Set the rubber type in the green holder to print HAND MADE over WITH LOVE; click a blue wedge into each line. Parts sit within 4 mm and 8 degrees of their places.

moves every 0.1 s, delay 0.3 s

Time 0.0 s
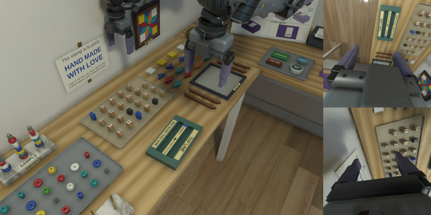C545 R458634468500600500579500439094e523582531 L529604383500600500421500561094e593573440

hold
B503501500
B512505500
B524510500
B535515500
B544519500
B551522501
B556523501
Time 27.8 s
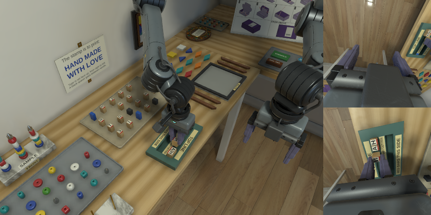C545 R512667376500600500416500554019e490576450 L566630342500600500421500561094e611581417

R499509499
R500507499
R500506500
hold
hold
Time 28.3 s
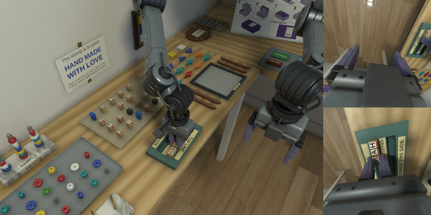C545 R512673376501600500416500554019e490576448 L566630342500600500421500561094e611581417

R499500500500500500511
hold
hold
hold
hold
hold
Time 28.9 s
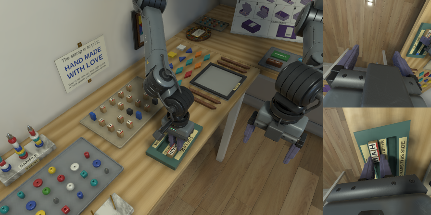C545 R512675376500600500416500554022e490575447 L566630342500600500421500561094e611581417

R500497500
R500493500500501500500
R499488501500505500500
R494484504500510500500
R485486509500522500500e502507524
R475491514500535500500e506509531
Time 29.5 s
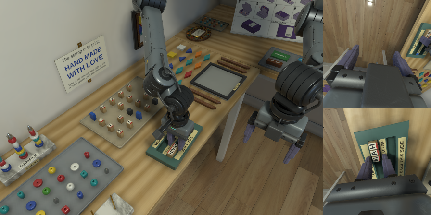C545 R511674376500600500416500555030e490576448 L566630342500600500421500561094e610581417

R470496518500544500500
R468499518500549500500
R468500519501551500500
R469500519500552500500
R469501518500552501500
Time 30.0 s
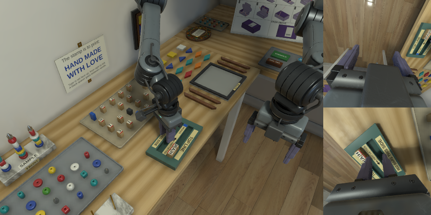C545 R502667382500600499454501589030e492579461 L566630342500600500421500561094e610581417

R469501518501551501500
R469500517500551500500
R469500518500551500500
R469500518500551501500e520502507
R468500518500551501500
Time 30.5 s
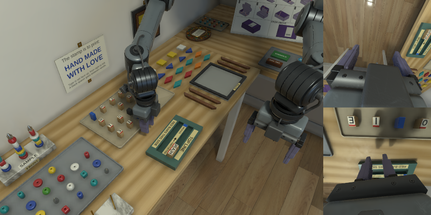C545 R484667392500600500549500587030e500582473 L566630342500600500421500561094e610581417

R470500518500551501500
R470500517500550501500
R475501514500547500500
R480502511501542500500
R487503506501530500500
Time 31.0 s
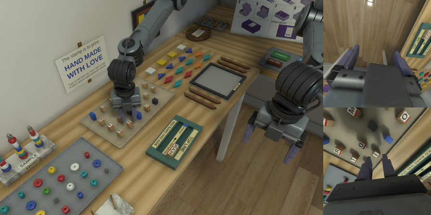C545 R469667402500600500598500517030e510583476 L566630342500600500421500561094e610581417

R493503503500519501500
R497502502500509501500
hold
hold
hold
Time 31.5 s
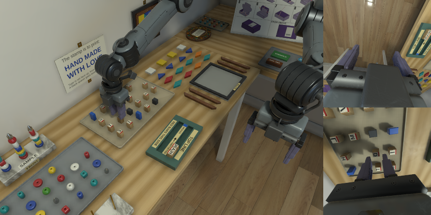C545 R458668408500600500582500443030e514583472 L566630342500600500421500561094e610581417

R500506500
R500512499
R500514499
R500513499
R500509500
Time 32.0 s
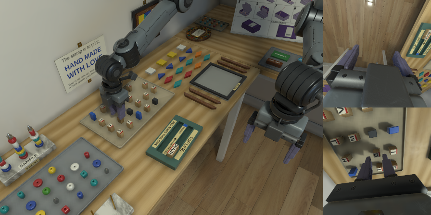C545 R458670408500600500581500441030e514583472 L566630342500600500421500561094e610581417

R500505500
R500503500
R500501500
hold
R500500500500500500482
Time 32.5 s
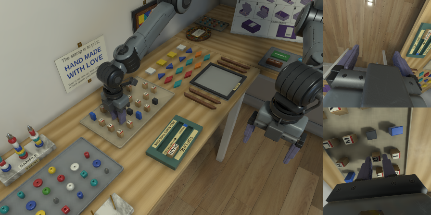C545 R458675408500600500581500442030e512583470 L566630342500600500421500561094e610581417

hold
hold
hold
hold
hold
hold
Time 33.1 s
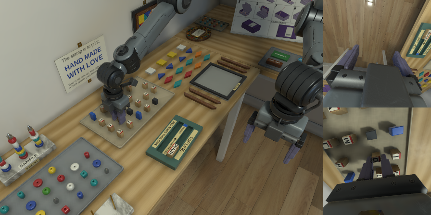C545 R458676408500600500581500442020e512583470 L566630342500600500421500561094e610581417

R500500500500500500492
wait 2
R500496500
R500492500500499500500
R501485500500496500500
R503479499500492500500
R511478494500480500500
R521480489500468499500
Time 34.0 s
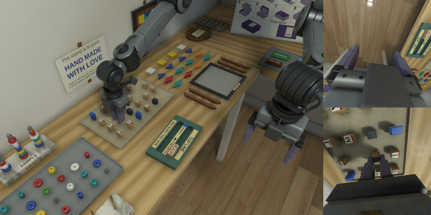C545 R458673408500600500582500443019e512583470 L566630342500600500421500561094e610581417

R529487486500457499500
R533494484500451500500
R535498484500448500500
R535499483500448499500
R534500483500448499500
